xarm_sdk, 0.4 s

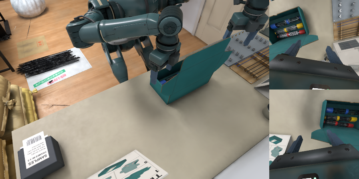R 511 -164 227, -1 1 -100, -31 95 1, 84. L 536 195 246, 0 0 -100, 46 89 0, 87. Base. Camera 819 -449 666, -53 29 -80, 50 87 -1
right.set_servo_cartesian([511.3, -164.5, 227.1, 179.5, -0.4, -162.1])
right.set_gripper_position(652)
left.set_servo_cartesian([535.9, 194.5, 245.7, 180.0, 0.0, 152.5])
left.set_gripper_position(672)
base.move(0.0, 0.0, 0.0)

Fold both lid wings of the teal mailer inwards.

right.set_servo_cartesian([538.0, -154.1, 247.7, 179.7, 0.3, -151.5])
left.set_servo_cartesian([535.8, 194.6, 245.8, 180.0, 0.0, 152.5])
